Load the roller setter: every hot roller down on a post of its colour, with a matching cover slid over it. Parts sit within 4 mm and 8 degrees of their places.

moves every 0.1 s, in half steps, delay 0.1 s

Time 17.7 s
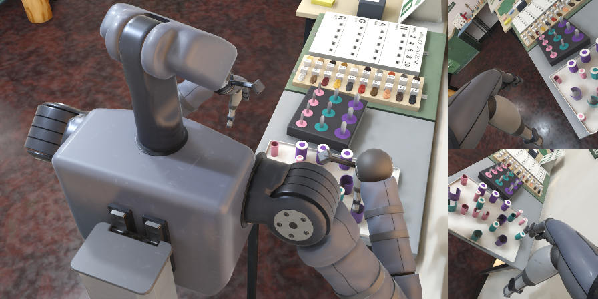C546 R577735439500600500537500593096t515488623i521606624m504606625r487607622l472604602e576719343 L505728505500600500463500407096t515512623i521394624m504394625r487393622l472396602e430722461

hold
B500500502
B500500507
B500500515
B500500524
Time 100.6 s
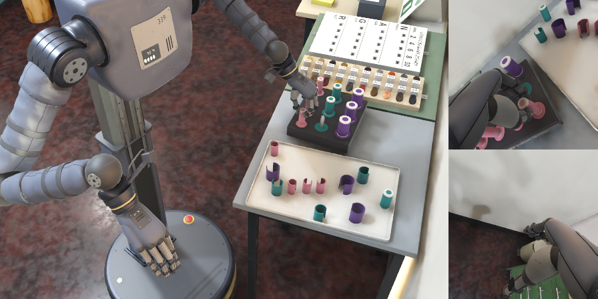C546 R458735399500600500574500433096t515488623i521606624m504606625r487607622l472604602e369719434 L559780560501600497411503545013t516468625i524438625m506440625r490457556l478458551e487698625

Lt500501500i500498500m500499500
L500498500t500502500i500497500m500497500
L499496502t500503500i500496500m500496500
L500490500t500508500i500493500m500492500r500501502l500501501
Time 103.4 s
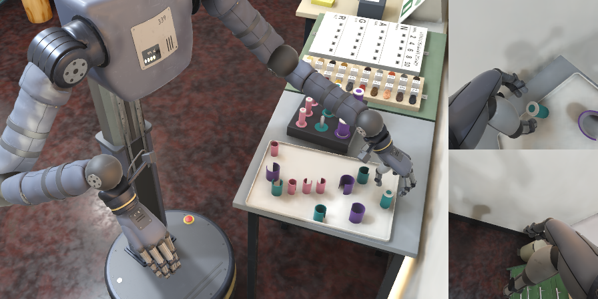C546 R458735399500600500574500433096t515488623i521606624m504606625r487607622l472604602e369719434 L614782479499600500411499545049t515486624i524421625m506421626r490460566l479461560e538720548

hold
L500504500t500496501i500504500m500505500
L500522500t500495501i500505500m500506500
L500540500t500495500i500505500m500506500
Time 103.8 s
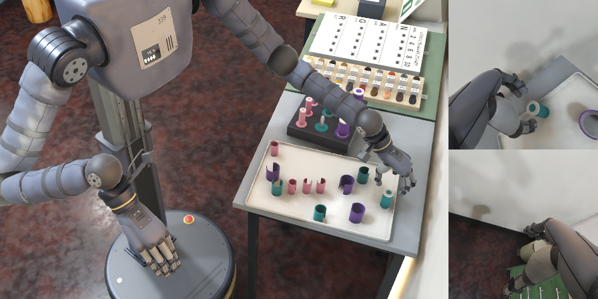C546 R458735399500600500574500433096t515488623i521606624m504606625r487607622l472604602e369719434 L614783479499600500411499545045t515484625i524423625m506424626r490460566l479461560e538720547

L500544500t500495500i500505500m500506500
L500536500t500495500i500505500m500506500
L500520500t500495500i500505500m500506500
Lt499495500i500505500m500506500
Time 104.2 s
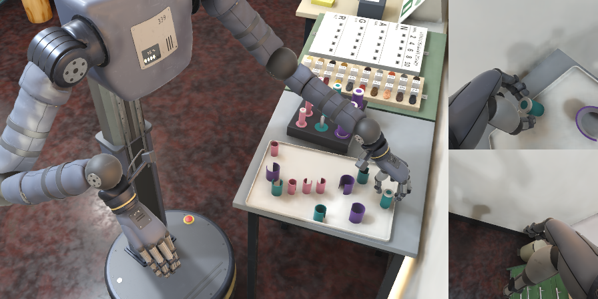C546 R458735399500600500574500433096t515488623i521606624m504606625r487607622l472604602e369719434 L614791479499600500411499545033t516478625i524429626m506431626r490460566l479461560e538720544

Lt499494500i500505500m500506500
Lt500494500i500506500m500506500
Lt500499499i500506500m500501499
Lt500500499i500506500
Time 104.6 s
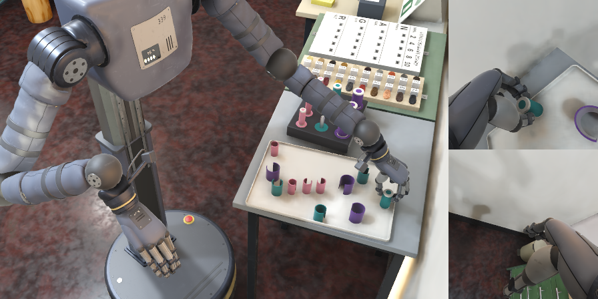C546 R458735399500600500574500433096t515488623i521606624m504606625r487607622l472604602e369719434 L614791479499600500411499545023t515474625i524435626m506436627r490460566l479461560e537720544

Lt500492498i499501499m500505498
L500496500t501486497i499502498m500507498r500500497l500500498
L500482500
L499462502i499504499r500500497l501500497
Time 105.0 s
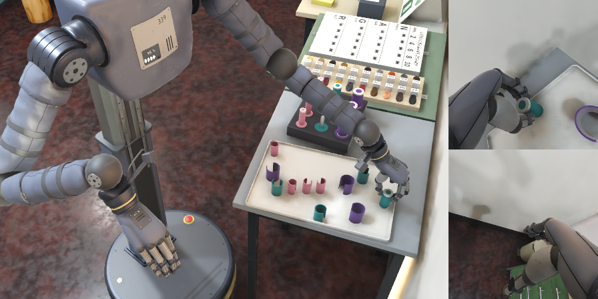C546 R458735399500600500574500433096t515488623i521606624m504606625r487607622l472604602e369719434 L614791479499600500411499545022t515474624i524436625m506437626r490460565l479461558e537720545

L495438509t501489498r500500497
L490420523r500500497l501499497e506498558
L479418544e502498580
L467428563500500500500t501488497i499505498m500508497r500500497l500500498
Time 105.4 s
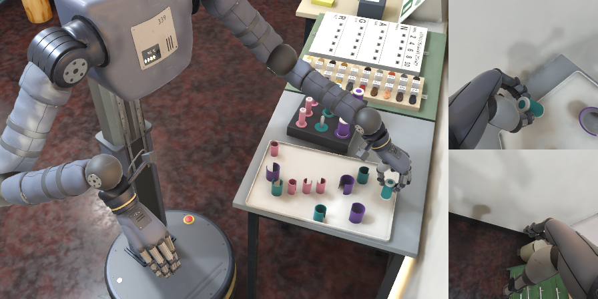C546 R458735399500600500574500433096t515488623i521606624m504606625r487607622l472604602e369719434 L613776482500600500411500545022t515473625i524436625m506437626r490460561l479461555e538720556

L459446579t501486497i499506499l500500498
L456464587r500499497l500500498
L454478593l500499498
L452486595i499506498
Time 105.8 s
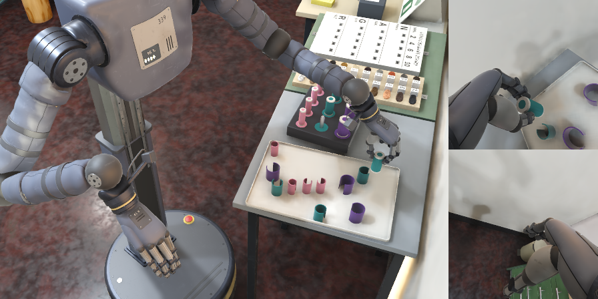C546 R458735399500600500574500433096t515488623i521606624m504606625r487607622l472604602e369719434 L604766499500600500411500545021t515473625i523436626m507437626r490460558l479460553e533719578

L451492596r499499499l500499499
L451494596
L451494596
L452494595t500486496r500499499l500499499
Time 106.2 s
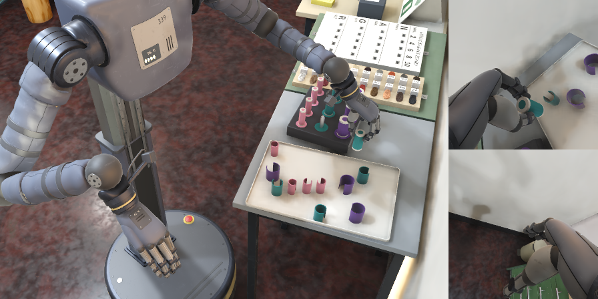C546 R458735399500600500574500433096t515488623i521606624m504606625r487607622l472604602e369719434 L593764520500600500411500545021t515473625i523437625m507437626r490459557l478459551e524712600

L452494595
L452494595
L451498593
L452502592
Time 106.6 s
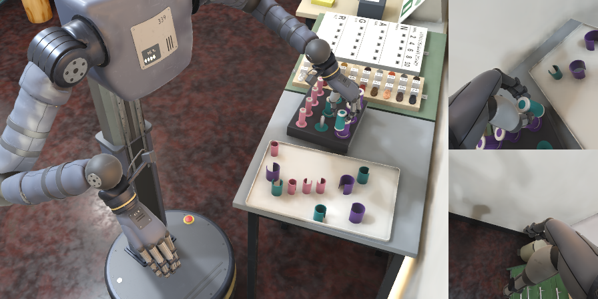C546 R458735399500600500574500433096t515488623i521606624m504606625r487607622l472604602e369719434 L583762541500600500411500545021t515473625i523437625m507437626r490458556l478458551e512701618

L463512575m499509497r500499500
L474518550
L488514526
hold
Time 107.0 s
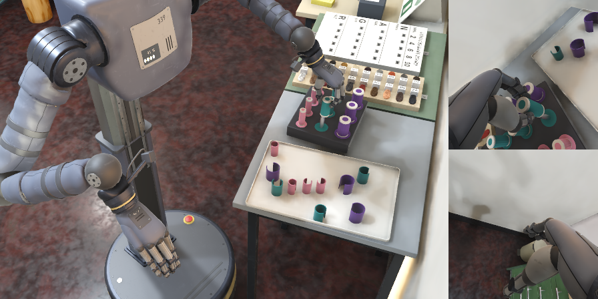C546 R458735399500600500574500433096t515488623i521606624m504606625r487607622l472604602e369719434 L576764554500600500411500545021t515473625i523437625m506437626r490457556l478458551e503696624

L500502500
hold
hold
hold
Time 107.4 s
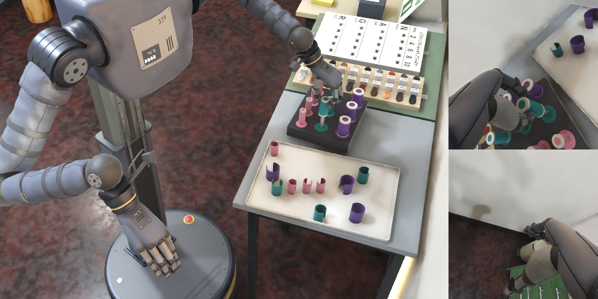C546 R458735399500600500574500433096t515488623i521606624m504606625r487607622l472604602e369719434 L576765555500600500411500545021t515473625i523437625m506437626r490457556l478458551e502696624

L500506500501500498500
L501514498502500494500
L500518500
L500520500
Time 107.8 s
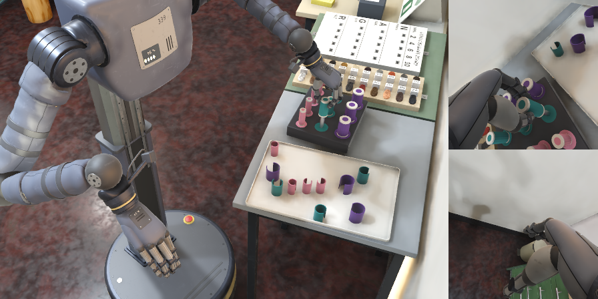C546 R458735399500600500574500433096t515488623i521606624m504606625r487607622l472604602e369719434 L576767555502600501411502545021t515473625i523437625m506437626r490457556l478458551e501699623

L500522500e505504496
L500528500e504508495
L500534500
L500540500
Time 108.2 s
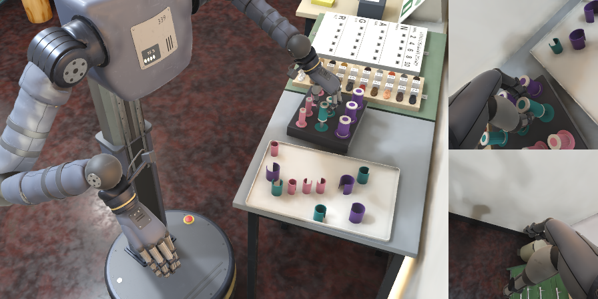C546 R458735399500600500574500433096t515488623i521606624m504606625r487607622l472604602e369719434 L576773555503600501411502545021t515473625i523437625m506437626r490457556l478458551e501701621

L500538500
L498530499i500505499m500509496
L500518500
hold
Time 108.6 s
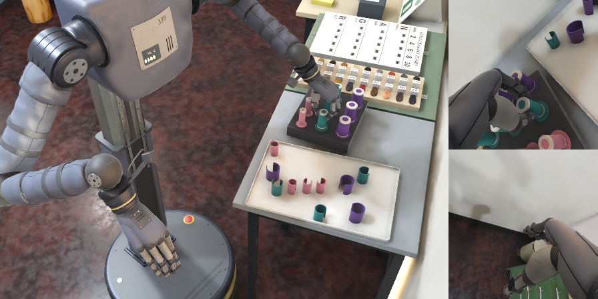C546 R458735399500600500574500433096t515488623i521606624m504606625r487607622l472604602e369719434 L576780555502600501411502545021t515473625i524437625m506437626r490457556l478458551e500704620

hold
L499500502500502500500t500490498i499503499m500507497
L499498502500504500500t500497499i500501499m500502499
Lt500501500i500499500m500499500
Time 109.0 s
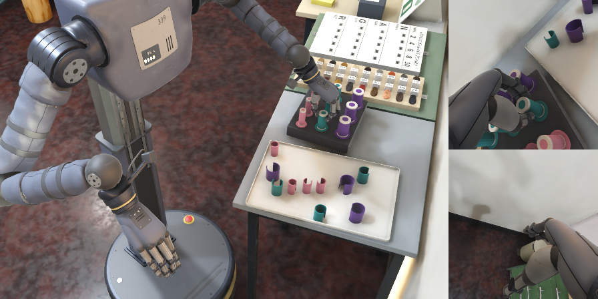C546 R458735399500600500574500433096t515488623i521606624m504606625r487607622l472604602e369719434 L576780555503600501411502546022t515474625i524437625m506437626r490457556l478458551e501703620

Lt500502500i500498500m500498500
L500496500t500503500i500497500m500497500
L500488500t500504500i500496500m500496500
L500474497t500510500i500488500m500487500r500502503l500502504
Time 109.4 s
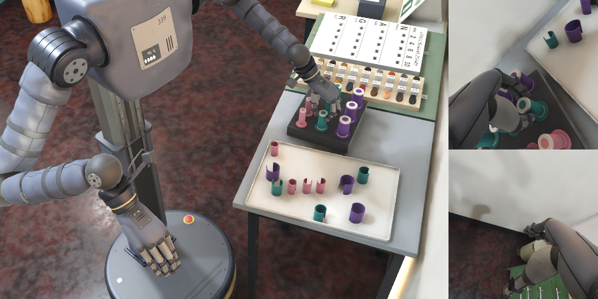C546 R458735399500600500574500433096t515488623i521606624m504606625r487607622l472604602e369719434 L576779555503600501411502546028t515477625i524434625m506434626r490457556l478458551e501703620

L502458491t500516499i500481500m500481499r500502506l500501503
L506450466500502500500t500512500r500502506l501502505
L513450437r500500502l501501503
L518474411500502503500i499498500r500500502
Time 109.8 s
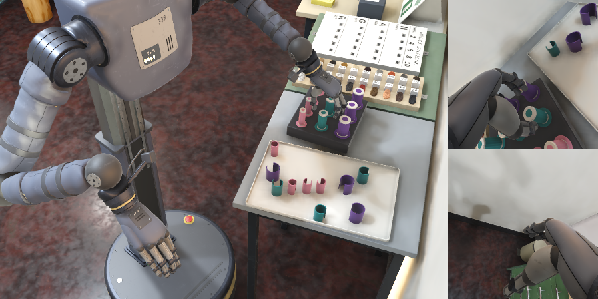C546 R458735399500600500574500433096t515488623i521606624m504606625r487607622l472604602e369719434 L577770550503600501412502547061t515491625i524416625m506416625r490459562l478460555e503701621

L521502397500504503500r500500502l500500502
L522522396
L521530397499504502500r500500502l500500502
L521534397r500500502
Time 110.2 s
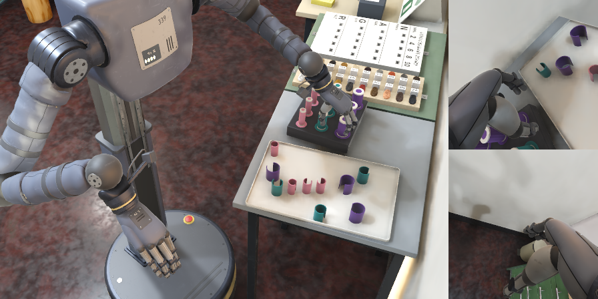C546 R458735399500600500574500433096t515488623i521606624m504606625r487607622l472604602e369719434 L581772529501600501413501549062t515492625i523415626m506415625r490459564l478461558e514711609

L521534397497504500500l501500502
L519534396
L520534402500504500500
L515528418
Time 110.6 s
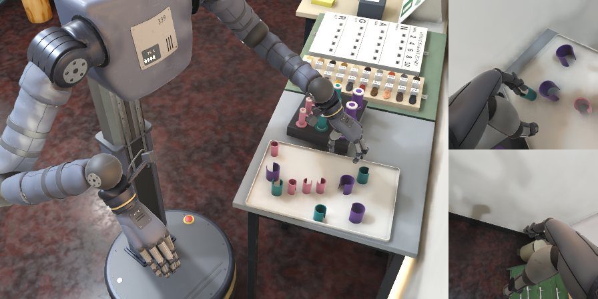C546 R458735399500600500574500433096t515488623i521606624m504606625r487607622l472604602e369719434 L586779506500600500414500551062t515492625i523415626m506415625r490459566l479461560e520723589

L511520440
L506510469497502500500
hold
hold
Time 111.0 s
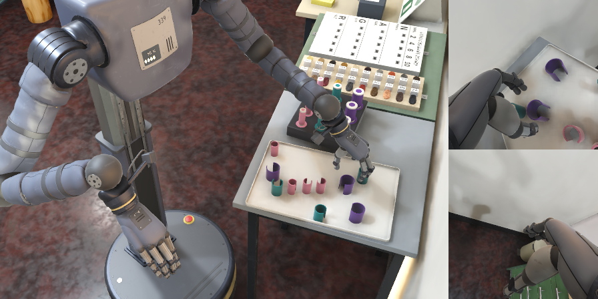C546 R458735399500600500574500433096t515488623i521606624m504606625r487607622l472604602e369719434 L588783496500600500415500553062t515492625i523415626m506415625r490459566l479461560e523727576

hold
hold
hold
L500526500t500497500i500504500m500505500
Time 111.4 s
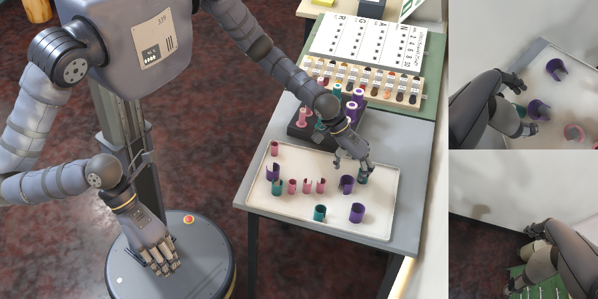C546 R458735399500600500574500433096t515488623i521606624m504606625r487607622l472604602e369719434 L588783496500600500415500553062t515492625i523415626m506415625r490459566l479461560e523727576

L500550500
L498556499t500497500i500504500m500505500
L500542500t500497500i500505500m500505500
L500524500t500497500i500505500m500505500
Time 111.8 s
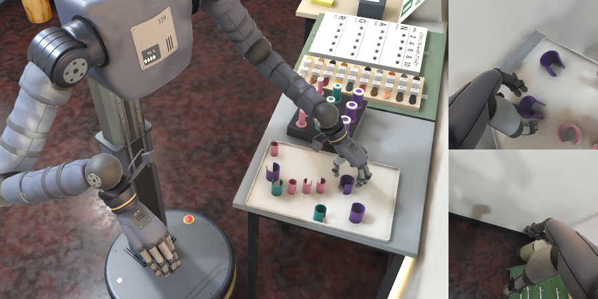C546 R458735399500600500574500433096t515488623i521606624m504606625r487607622l472604602e369719434 L588793496500600500415500553053t515489625i523420626m506421625r490459566l479461560e521729573

Lt500496500i500505500m500505500
Lt500496500i500505500m500505500
Lt500496500i500505500m500505500
L499500502t500495500i500505500m500505500
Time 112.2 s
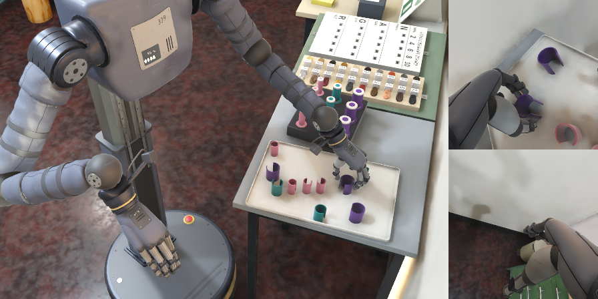C546 R458735399500600500574500433096t515488623i521606624m504606625r487607622l472604602e369719434 L588794496500600500415500553043t515485625i523426626m506427625r490459566l479461560e521729572

Lt500495500i500506500m500505500
Lt500500499i500506500m500499500
L500498500t501492499i500503499m500502499
L500482500t502479496i499507498m500508497r500500498l500500498
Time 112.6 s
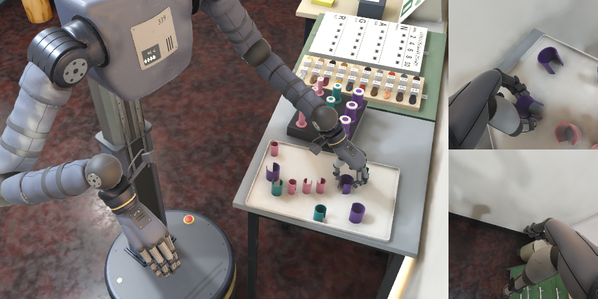C546 R458735399500600500574500433096t515488623i521606624m504606625r487607622l472604602e369719434 L588794496500600500415500553039t515484625i524431626m506429625r490459566l479461560e521729573

L502458501t503470492i499512496m499513495r500500497
L502432507t502477495i499511497m499510497l501500497
L504412518r500500497
L511408541t501477495i498512497m500511497r500500497l501500497
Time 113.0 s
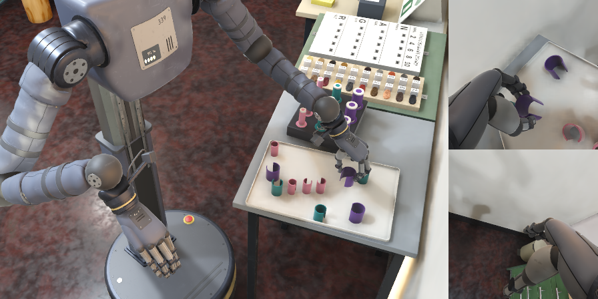C546 R458735399500600500574500433096t515488623i521606624m504606625r487607622l472604602e369719434 L588781497500600500415500553036t515481624i524430625m506430625r490459563l479461557e523726578

L517418566t502474493i498513497m500513496r500500497e523456568
L521438587t502471492i498515496m500514495r500500497l500500498e516448581
L524458600t503469491m499515495r500499497l500500498e506444583
L527474606l500500498e500442581
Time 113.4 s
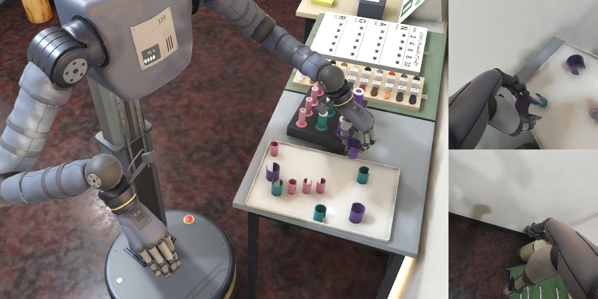C546 R458735399500600500574500433096t515488623i521606624m504606625r487607622l472604602e369719434 L592767515500600500415500553035t515481624i524430625m506430625r490459559l479461554e526716594

L528482608r500499498l500499498e496440578
L527490609e493438571
L528492610
L528492610i498516496r499499499l500499499
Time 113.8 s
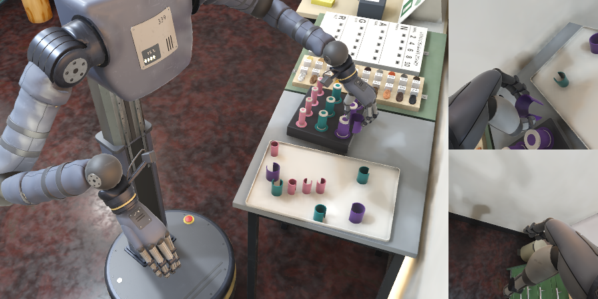C546 R458735399500600500574500433096t515488623i521606624m504606625r487607622l472604602e369719434 L598764538500600499415500553035t515480624i524430625m505430625r491459557l479460552e524703610

L528492610
L527492609
L527492609
L527494609
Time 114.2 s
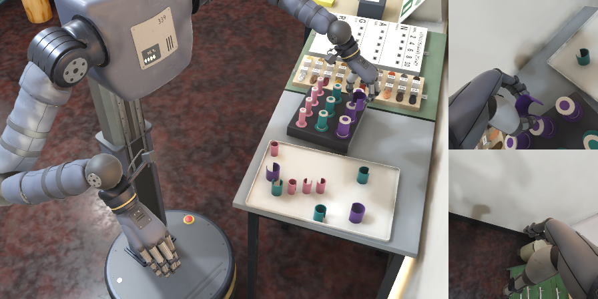C546 R458735399500600500574500433096t515488623i521606624m504606625r487607622l472604602e369719434 L605762562500600499415500553035t515480624i523430626m505430625r490458556l478459551e522690619

L527500606
L521510584
L513518558
L508514529
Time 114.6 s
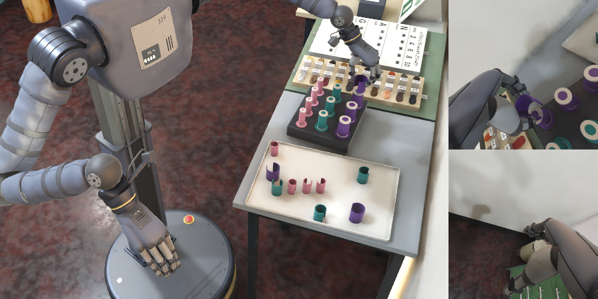C546 R458735399500600500574500433096t515488623i521606624m504606625r487607622l472604602e369719434 L609763579500600499415500553035t515481624i523430626m505430625r490458556l478459551e520687621

L501506508503500500500
hold
L498498499
L500500500
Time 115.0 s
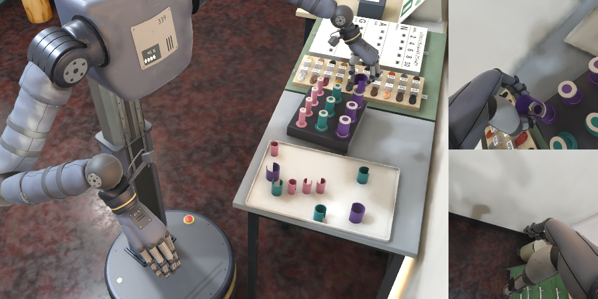C546 R458735399500600500574500433096t515488623i521606624m504606625r487607622l472604602e369719434 L609764582500600500415500553035t515481624i523430626m505430625r490458556l478459551e520688621

L501506498
L502512497498500499500
L502516497
L501518498
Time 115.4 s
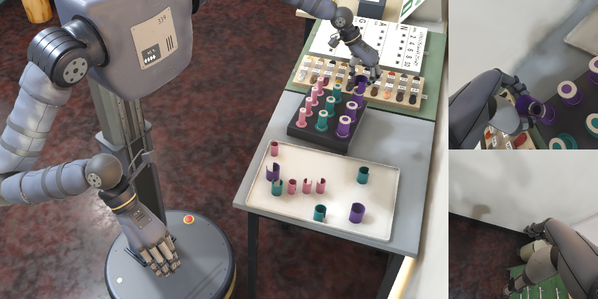C546 R458735399500600500574500433096t515488623i521606624m504606625r487607622l472604602e369719434 L610766581501600500415501553035t515481624i523430626m505430625r490458556l478459551e521689620

L500522500
L497528500
L496544502
L498560503
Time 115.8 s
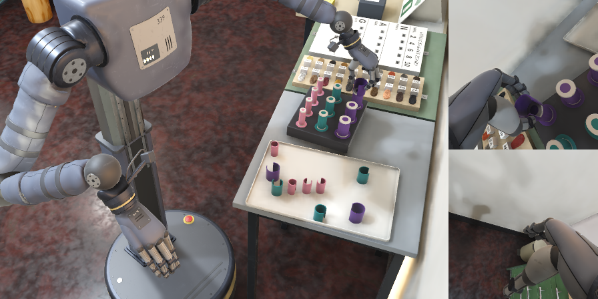C546 R458735399500600500574500433096t515488623i521606624m504606625r487607622l472604602e369719434 L610769581501600500415501553035t515481624i523431625m505430625r490458556l478459551e521691619

L499568504
L499570504
L498560503
L496548502
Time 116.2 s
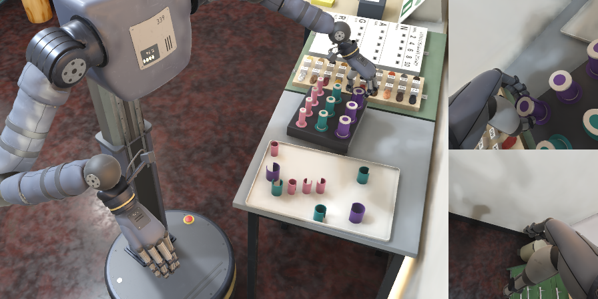C546 R458735399500600500574500433096t515488623i521606624m504606625r487607622l472604602e369719434 L610780581501600500415501553035t515481624i523431625m505431625r490458556l478459551e521698615

L496532502t502469491m501514495r500499499l500499500
hold
hold
L497522500
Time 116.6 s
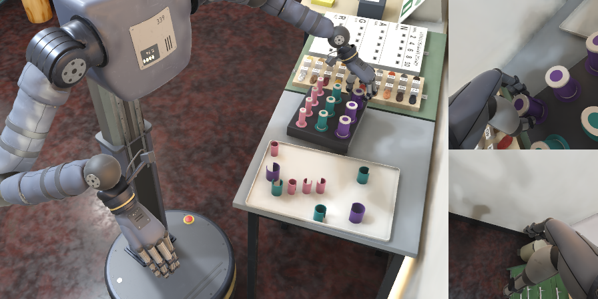C546 R458735399500600500574500433096t515488623i521606624m504606625r487607622l472604602e369719434 L610783581501600500415501553035t515481624i524431625m507431625r490457556l478458551e521701613

L497528500
hold
L496522502500500503500
hold
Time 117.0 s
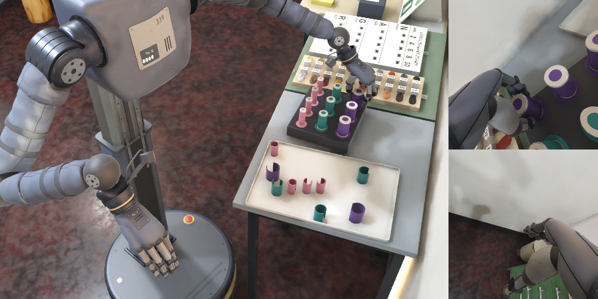C546 R457735399500600500574500433096t515488623i521606624m504606625r487607622l472604602e369719434 L610783581502600500415502553035t513482624i524432625m507431624r490457556l478458551e522701612

hold
L498512503500502503500t502483497i499507498m499507498
L498502503500504503500t499500500i500501500m500501500
L498500503t500502500i500499500m500499500
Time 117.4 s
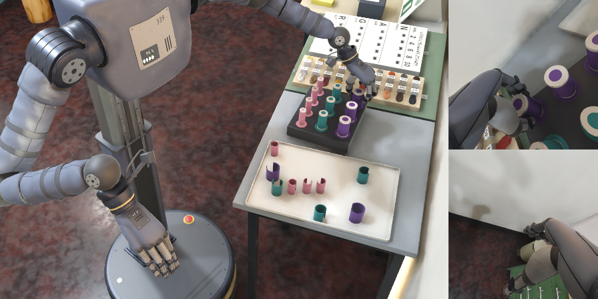C546 R458735399500600500574500433096t515488623i521606624m504606625r487607622l472604602e369719434 L610783581501600500415501553036t514482624i524431625m507430625r490457556l478458551e522701612

L498498503t500503500i500498500m500498500
L496494502t500503500i500496500m500496500
L497488500t500505500i500490500m500492500r500501502l500501501
L500474500t501502500r500503503l501502505
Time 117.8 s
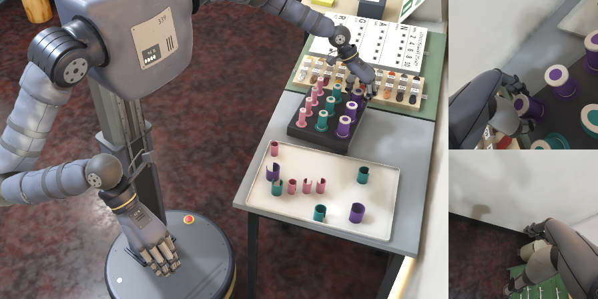C546 R458735399500600500574500433096t515488623i521606624m504606625r487607622l472604602e369719434 L610782581500600500416500554046t513487624i524426625m507425625r490457556l478458551e521700614

L500456497t501500500i500495500r500502506l500501503
L495434491500504500500t501498500r500501504l501501505
L486422476500508500500l501501504e496442535
L468440447500510500500t501499500r500500502e495454526
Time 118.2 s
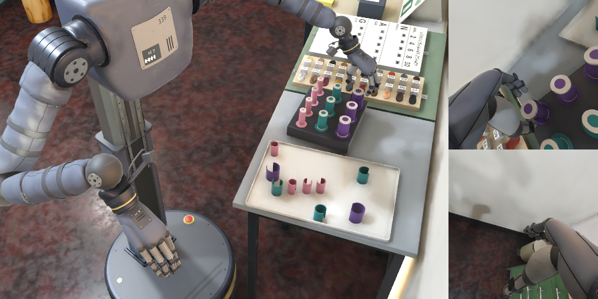C546 R458735399500600500574500433096t515488623i521606624m504606625r487607622l472604602e369719434 L609771580500600500417500555051t514487624i524421625m507421625r490460561l478460556e521694618

L451470422500512500500m499499501r500500502l500501502e495476514
L446496410500512500500r500500502
L447514408499512502500r500500502l500500501
L447522408499512502500r500500502
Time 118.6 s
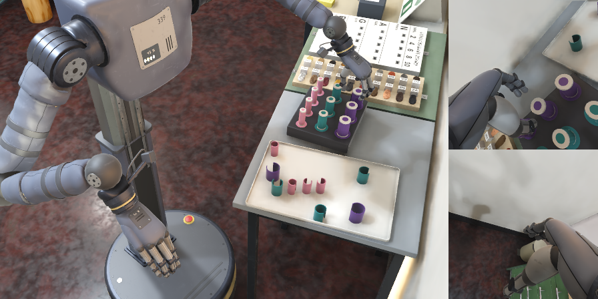C546 R458735399500600500574500433096t515488623i521606624m504606625r487607622l472604602e369719434 L599766564500600500422500562051t515486624i524421625m506420626r490460564l478461559e520688621

L447522408500512500500r500500502
L444522409500512500500
L444522409498512499500
L444522409500512500500
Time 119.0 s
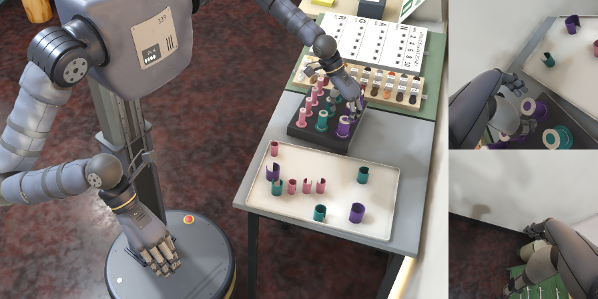C546 R458735399500600500574500433096t515488623i521606624m504606625r487607622l472604602e369719434 L586771541500600500428500570051t515486624i524421625m506420626r490460566l478461559e518699616

L444522409500512500500
L446522410499512502500
L446524410499512502500
L446522410500512500500
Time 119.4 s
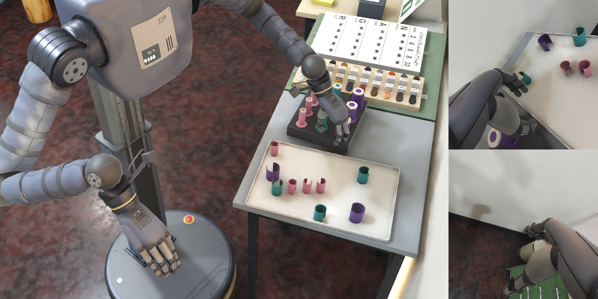C546 R458735399500600500574500433096t515488623i521606624m504606625r487607622l472604602e369719434 L574776522500600500435500576051t515486624i524421625m506420626r490460566l478461559e516712606

L444522409500512500500
L444522409500512500500
L447522411500510500500
L458518427498510499500
